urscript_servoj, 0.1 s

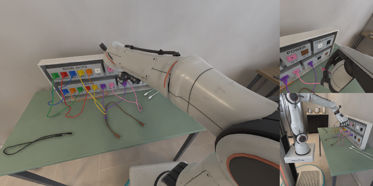R joints -28 -8 113 -52 63 87, 572 177 230, 26 32 -91, 62 -78 -9, 0, tips 26 52 154, 27 78 156, 9 64 89, -14 61 79, -32 60 72. Torso joints 390. Base. Camera 22 149 660, 71 -7 -70, -10 -100 0
servoj([-0.4954, -0.1482, 1.9680, -0.9140, 1.1001, 1.5256])
rq_move(255)
set_thumb([0.026, 0.052, 0.154])
set_index([0.027, 0.078, 0.156])
set_middle([0.009, 0.064, 0.089])
set_ring([-0.014, 0.061, 0.079])
set_little([-0.032, 0.060, 0.072])
set_torso([0.390])
set_base([0.000, 0.000, 0.0000])

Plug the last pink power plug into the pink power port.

servoj([-0.5857, -0.0554, 1.8758, -1.0444, 1.2683, 1.6921])
set_thumb([0.029, 0.078, 0.139])
set_index([0.031, 0.055, 0.140])
set_ring([-0.014, 0.062, 0.078])
set_little([-0.031, 0.060, 0.072])
